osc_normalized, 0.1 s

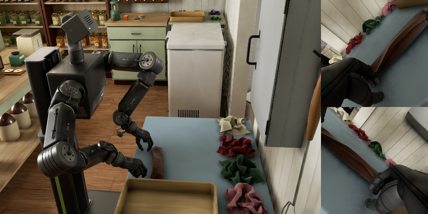R 348 -225 782, 30 4 -95, 95 12 30, 16, tips 13 25 105, 20 53 105, 5 53 105, -8 34 56, -18 34 49. L 337 -29 781, 9 0 -100, -100 -4 -9, 16, tips 13 -25 104, 20 -53 105, 5 -54 105, -8 -34 55, -18 -33 50. Base. Camera 596 -1253 1675, -13 87 -47, 99 13 -3

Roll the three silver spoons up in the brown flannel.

[0.013, 0.009, 0.032, -0.007, 0.078, 0.002, 0.57, 0.000, 0.000, 0.000, -0.002, 0.007, 0.001, 0.000, 0.000, 0.000, 0.000, 0.000, 0.000, 0.000, 0.000, 0.000, -0.001, 0.000, 0.029, 0.000, 0.008, -0.007, 0.54, 0.000, 0.000, 0.000, 0.000, -0.006, 0.000, 0.000, -0.006, 0.000, 0.000, 0.000, 0.000, 0.000, 0.000, 0.000, 0.000, 0.000, 0.000]
